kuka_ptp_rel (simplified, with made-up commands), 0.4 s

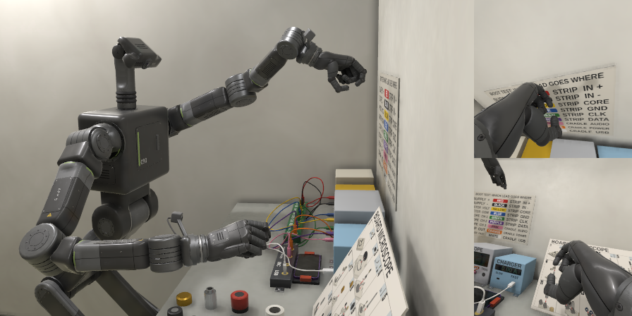R joints 15 53 -8 91 -49 26 131, 563 -333 938, 54 64 -54, 71 0 70, 10, tips 18 29 107, 18 64 108, 7 44 74, -10 40 66, -22 39 59. L joints 113 2 -71 40 44 -78 70, 727 63 1256, 42 -15 -90, -81 -50 -29, 10, tips 17 -30 106, 17 -65 108, 6 -44 74, -10 -40 66, -22 -39 59. Torso joints 263. Base. Camera 836 -1212 1339, -34 92 -21, 94 34 -5

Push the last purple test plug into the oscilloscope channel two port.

END
